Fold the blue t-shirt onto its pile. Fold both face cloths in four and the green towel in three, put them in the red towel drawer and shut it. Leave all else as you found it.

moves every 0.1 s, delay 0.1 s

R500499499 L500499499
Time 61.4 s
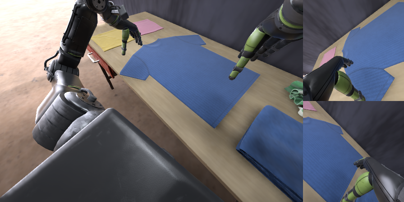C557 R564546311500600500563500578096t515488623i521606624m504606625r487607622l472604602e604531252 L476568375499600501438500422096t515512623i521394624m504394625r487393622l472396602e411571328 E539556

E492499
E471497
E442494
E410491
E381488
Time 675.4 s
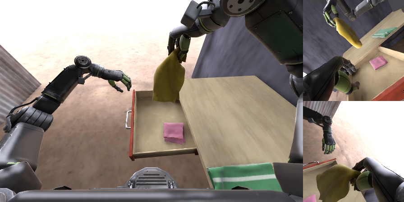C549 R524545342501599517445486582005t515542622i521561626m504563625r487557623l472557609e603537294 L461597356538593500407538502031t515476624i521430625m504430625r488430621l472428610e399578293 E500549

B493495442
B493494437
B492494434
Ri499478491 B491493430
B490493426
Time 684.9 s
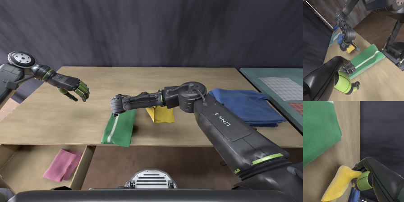C549 R500620345576564500499500600003t509541623i522556625m504563626r487556623l473555609e536565310 L408595335507600500400507500031t515476624i521430625m504430625r488430621l472428610e375566268 E500549

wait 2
R502499499 L502498499
R503499499
L502498499
R501499499500501499500
R501499499
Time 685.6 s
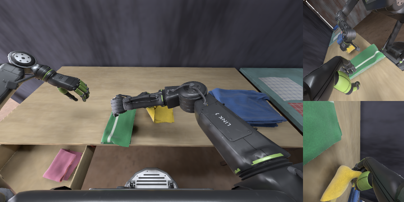C549 R501620345576564501499500600003t509541623i522556625m504563626r487556623l473555609e536565310 L409595335507600500400507500031t515476624i521430625m504430625r488430621l472428610e375566268 E500549

R501499498500500500500
hold
R501499499
hold
R500497499
R498494499
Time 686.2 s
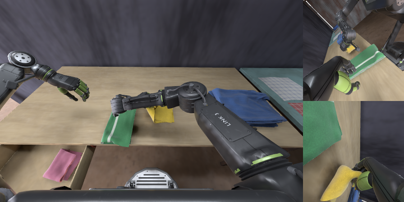C549 R501620345577564500500500600003t509541623i522556625m504563626r487556623l473555609e536565310 L409595335507600500400507500031t515476624i521430625m504430625r488430621l472428610e375566268 E500549

R496490499e493491500
R495488499e491486500
R494486499e491487499
R493483499e492488498
R494484499e492487498
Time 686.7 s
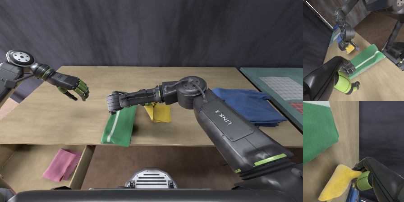C549 R498614345577564500500500600003t509541623i522556625m504563626r487556623l473555609e533559310 L409594335508600500400508500031t515476624i521430625m504430625r488430621l472428610e375565268 E500549

R495487499e492489498
R496490499
R497492498
hold
R501497499
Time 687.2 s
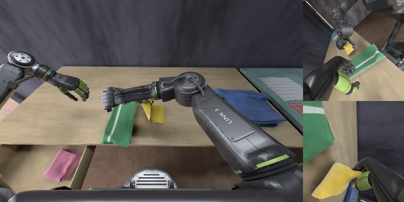C549 R495609345577564500500500600003t509541623i522556625m504563626r487556623l473555609e530556310 L409595335507600500400507500031t515476624i521430625m504430625r488430621l472428610e375566268 E500549

hold
hold
R504499499
R508500499500500499500
R512500499500500498500e505495502 Le500499501
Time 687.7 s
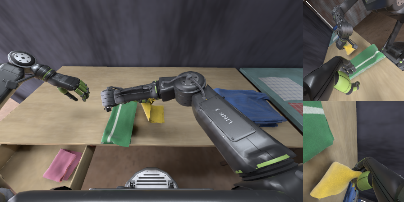C549 R496609345577564500500500600003t509541623i522556625m504563626r487556623l473555609e532556310 L409595335507600500400507500031t515476624i521430625m504430625r488430621l472428610e375566268 E500549

R515499499500500498500e507491503
R519499500500500498500e510494504
R522499499500500497500e512496503
R523499499500501497500e513495503
R522500499500501497500e512494503 Le501504501
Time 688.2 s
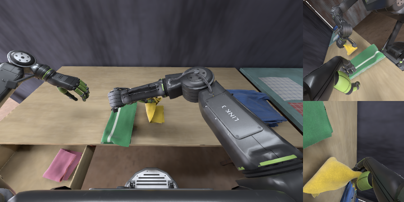C549 R505609345580560500500500600003t509541623i522556625m504563626r487556623l473555609e539552312 L409595335508600500400508500031t515476624i521430625m504430625r488430621l472428610e375565268 E500549

R522500499500500497500r500496499e512494502
R522499499500500497500e513495502
R523499499500500496500e514497502
R523500499500500496500e513498502
R522500500500501497500e512495501 Le501501502
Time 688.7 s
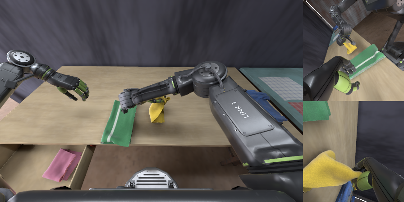C549 R517609345583556500500500600003t508541623i521555625m504563626r487556623l473555609e547549314 L409595335508600500400508500031t515476624i521430625m504430625r488430621l472428610e375565268 E500549

R522500500500501497500e510490500
R522500499500500497500e509487499
R522498499500500497500e510490500
R523500499500500497500e512495500
R523499499500500497500
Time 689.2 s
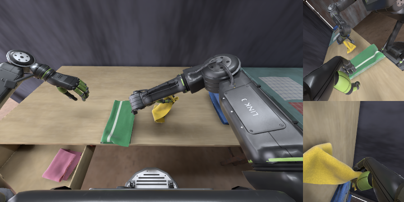C549 R529609345586551500500500600003t508541623i521555625m504563626r487556623l473555609e553544314 L408594335508600500400508500031t515476624i521430625m504430625r488430621l472428610e375566268 E500549

R520500499500500497500
R516499499
R512499499500501498500
R509499499
R505499499500500499500
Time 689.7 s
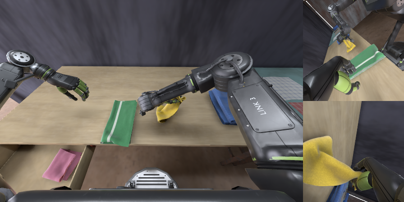C549 R537608345588547499501500600003t508541623i521555625m504563626r487556623l473555609e558543313 L408594335507600500400507500031t515476624i521430625m504430625r488430621l472428610e375566268 E500549

hold
R501499499
hold
R502499499
R504497499500500501500
R507494499
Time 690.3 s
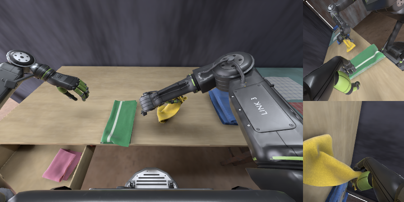C549 R539608345588547500500500600003t508541623i521555625m504563626r487556623l473555609e559542313 L408594335507600500400507500031t515476624i521430625m504430625r488430621l472428610e375566268 E500549

R511490499500500502500
R514487499500500503500
R518484499500500503500
R520482499500500504500e519478493
R521482499500500504500e516473491
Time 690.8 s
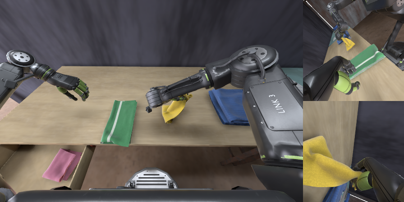C549 R546602345585552500500500600003t508541623i521555625m504563626r487556623l473555609e569535311 L408594335507600500400507500031t515476624i521430625m504430625r488430621l472428610e375566268 E500549

R521482499500501504500e519478490
R521482499500501504500e524484489
R521481499500500504500e527485487
R521482499500500504500
R521482499500500504500
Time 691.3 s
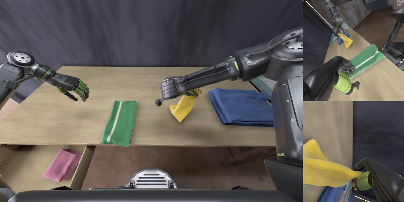C549 R558592345581559500500500600003t508541623i521555625m504563626r487556623l473555609e582525304 L408594335507600500400507500031t515476624i521430625m504430625r488430621l472428610e375566268 E500549

R522483499500500503500
R523485499500500503500
R524488499
R525490499500500501500
R526491499501500501500
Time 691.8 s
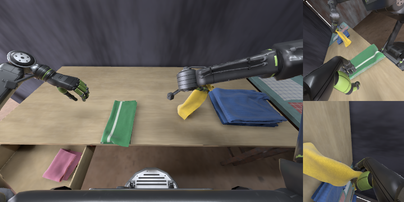C549 R569586345578562500500500600003t508541623i522556625m504563626r487556623l473555609e596522295 L408594335507600500400507500031t515476624i521430625m504430625r488430621l472428610e375566268 E500549

R526492499
R526492499500500501500
R524493499
R518497499
R511503499
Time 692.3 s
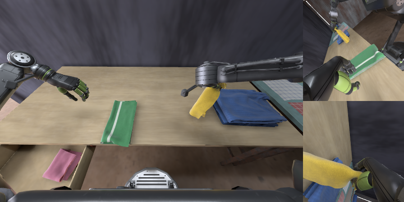C549 R582583345577563500500500600003t508541623i522556625m504563626r487556623l473555609e607523287 L408594335507600500400507500031t515476624i521430625m504430625r488430621l472428610e375566268 E500549

R503509499500500496500
R495515499500500493500
R488518500501500492500
R484518499500500493500
R482517499500500494500
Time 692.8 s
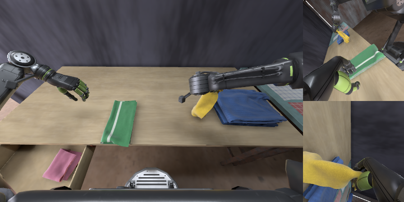C549 R578591345584555500500500600003t508541623i521555625m504563626r487556623l473555609e600527295 L408594335507600500400507500031t515476624i521430625m504430625r488430621l472428610e375566268 E500549

R480516499500500494500e471507522
R479514498500500494500e466504521
R478512498500500495500e467505519
R477511499501500495500e470508517
R477512499500500495500e469513516
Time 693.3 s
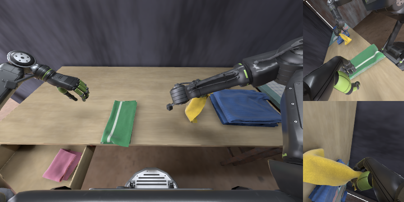C549 R565599345590544500500500600003t508541623i521555625m504563626r487556623l473555609e583530306 L408594335507600500400507500031t515476624i521430625m504430625r488430621l472428610e375566268 E500549

R478512499500500495500e470514514
R477511499500500495500e470514512
R477511499500500495500e471513510
R477511499500500495500
R477510499501500495500
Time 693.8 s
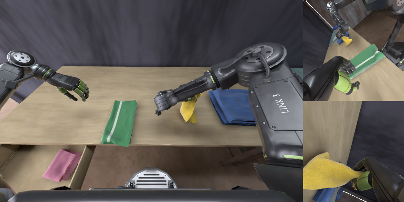C549 R552605345594535500500500600003t508541623i521555625m504563626r487556623l473555609e567538312 L408594335507600500400507500031t515476624i521430625m504430625r488430621l472428610e375566268 E500549

R477509499501500495500
R476509499500500496500e467512504
R476509499500500496500e465508502
R477509499500499495500e465508500
R477509498500499495500e466510498
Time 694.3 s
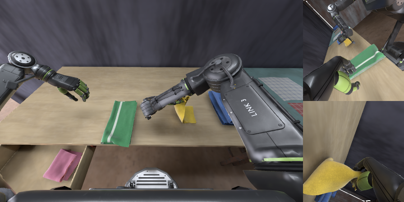C549 R539611345596526500500500600003t508541623i521555625m504563626r487556623l473555609e549545313 L408595335507600500400507500031t515476624i521430625m504430625r488430621l472428610e375566268 E500549

R476508499501500496500e464510496
R477508499500500496500e468510495
R480507499500500496500e473512495
R483506499500500496500e477513495
R487504499e481508495
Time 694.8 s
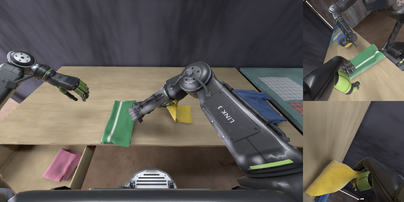C549 R528615345598519500500500600003t508541623i521555625m504563626r487556623l473555609e534551311 L408595335507600500400507500031t515476624i521430625m504430625r488430621l472428610e375566268 E500549

R492503499500499498500
R496501499
R499498499501500500500
R501499499
hold
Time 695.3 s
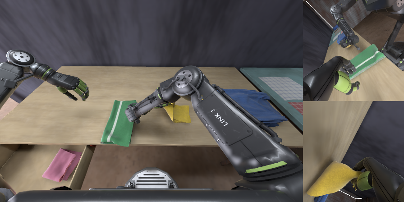C549 R526615345598518500500500600003t508541623i521555625m504563626r487556623l473555609e530551310 L408594335507600500400507500031t515476624i521430625m504430625r488430621l472428610e375566268 E500549

Rt510529486m500488495r501497499
Rt509520491i499490495m500492496r501501499l499503500
Rt507501499i499502499m500499498r501507499l499509500
Rt507487502i499511501m500504499r501506498l500512500
Rt507485502i499511501m500504499r500508499
Rt505486501i500509500r500508499l500507500
Rt502494500i500503500r500505500l500504500
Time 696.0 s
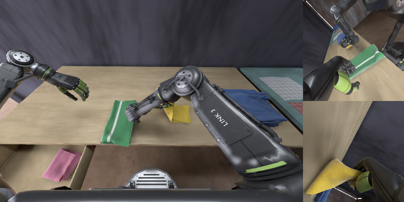C549 R526614345598518500500500600026t515526624i521568625m504567625r487566621l472568609e531551310 L409594335507600500400507500031t515476624i521430625m504430625r488430621l472428610e375566268 E500549

Rt500499500
Rt499502500i500499500
Ri500499500
Rm500499500
hold
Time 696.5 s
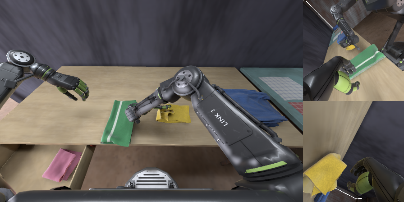C549 R526614345598518500500500600027t515526624i521568625m504568625r488568621l472570609e531551310 L409594335507600500400507500031t515476624i521430625m504430625r488430621l472428610e375566268 E500549

hold
R500499499t500497500i500503500m500503500r500503500l500503500
R498499499500500501500t500485500i500515500m500515500r500515500l500515500
R496499499500500502500t500478500i500521500m500522500r500517501l499521499
R495498499500500503500i500517500m500517500r500514500l500516498
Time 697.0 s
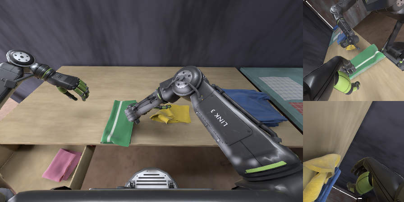C549 R524615345598519500500500600053t515513625i521581626m504581625r488581622l472585610e530551310 L408594335507600500400507500031t515476624i521430625m504430625r488430621l472428610e375566268 E500549

R494498499500500503500m500509500r500510500
R493498499500500503500
R493498499500500504500
R493497499500500504500e501504501
R493497499500500503500
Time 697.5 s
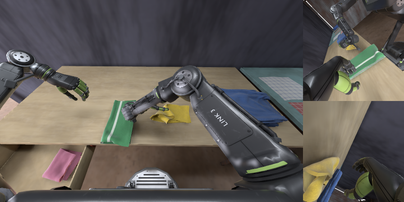C549 R521614345597525500500500600071t515504624i521589626m504590625r488590622l472591608e530551310 L409594335507600500400507500031t515476624i521430625m504430625r488430621l472428610e375565268 E500549

R493499499500500503500
R493499499500500503500
R494498499500500503500
R496498499500500502500
R498498499500500502500
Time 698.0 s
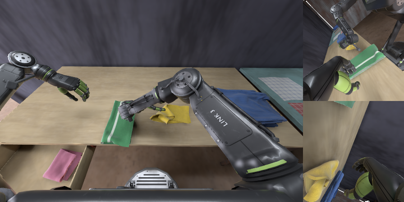C549 R516615345595530500500500600071t515504624i521589626m504590625r488590622l472591608e529552309 L409595335507600500400507500031t515476624i521430625m504430625r488430621l472428610e375566268 E500549

hold
hold
hold
R497496498500500502500 L503499499
R493494498500500505500e503501501 L504499499
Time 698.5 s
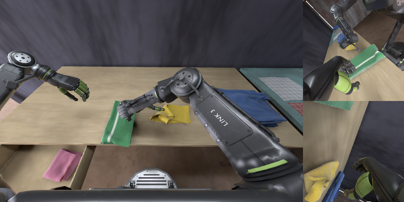C549 R516615345595531500500500600071t515504624i521589626m504590625r488590622l472591608e529552309 L409595335507600500400507500031t515476624i521430625m504430625r488430621l472428610e375566268 E500549

R489491499500500508500e504498501 L506499499
R487489499500500511500e506498502 L508498499
R485486499500500514500e508497503 L511498498500500501500
R485485498500500515500e512497503 L513499498
R490484498498498515500e516495504 L514499498
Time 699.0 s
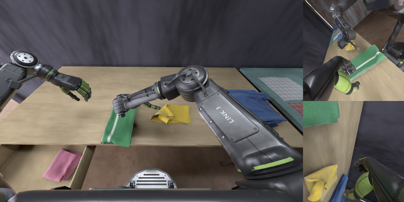C549 R507609345585552500500500600071t515504624i521589626m504590625r488590622l472591608e534551311 L413595335507600500400507500031t515476624i521430625m504430625r488430621l472428610e376566268 E500549

R496484498496496515500e524498506 L515499498
R503482499495495514500 L517497497
R509484500495494513500 L519499497
R511486499494493513500e533484502 L519500497
R512484499494493514500e535478499 L518498497
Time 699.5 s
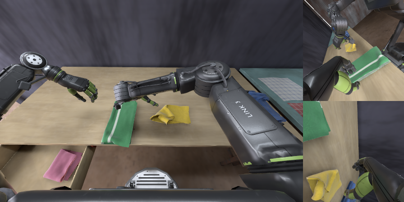C549 R507603345570571502490507599071t515504624i521589626m504590625r488590622l472591608e551545313 L421596334506600500400506500031t515476624i521430625m504430625r488430621l472428610e376568269 E500549

R512484499494493514500e537482497 L518498496
R512484499494493514500 L519498496
R513485499494494513500 L519498496
R514487500494493513500 L519499497
R516490500494491512500 L518500497
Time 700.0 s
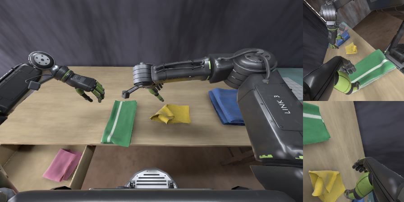C549 R512594345550587501474513596071t515504624i521589626m504590625r488590622l472591608e573539311 L431594333506600500400506500031t515476624i521430625m504430625r488430621l472428610e377568271 E500549

R519494501495489510500e539510490 L517500497
R522497502496487508500e539514488 L516499497
R524500503496486507500e539512485 L516499497
R525502503496486507500 L516500498
R525502503496486507500 L516500498
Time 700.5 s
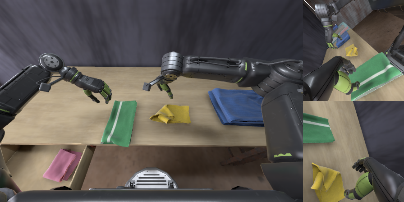C549 R522593347534594503450515585071t515504624i521589626m504590625r488590622l472591608e594545303 L439595332506600500400506500031t515476624i521430625m504430625r488430621l472428610e379570274 E500549

R525502503497486507500 L515500497
R525502503497486507500 L515500497
R526502503497485507500 L515500497
R526502504497485507500 L515500498
R525502504496486507500 L516501498
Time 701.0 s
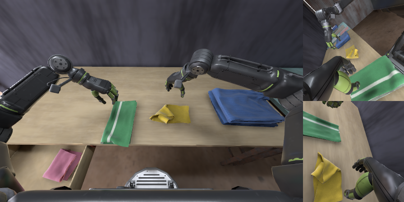C549 R535595349520598505427512567071t515504624i521589626m504590625r488591622l472591608e610551292 L447596331506600500400506500031t515476624i521430625m504430625r488430621l472428610e381571277 E500549

R524502504496486507500 L516501497
R525502504497486507500 L515500497e503499505
R525502504497486507500 L514500498
R522501503498487506500 L513500498
R518501503498489505500 L511500498
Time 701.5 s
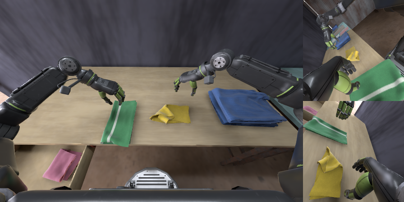C549 R548596352506600502411504545071t515504624i521589626m504590625r488591622l472591608e616556285 L455597330506600500400506500031t515476624i521430625m504430625r488430621l472428610e383572280 E500549

R513501502498492504500 L508499498
R509500501499494503500 L505499498
hold
R501499499
hold
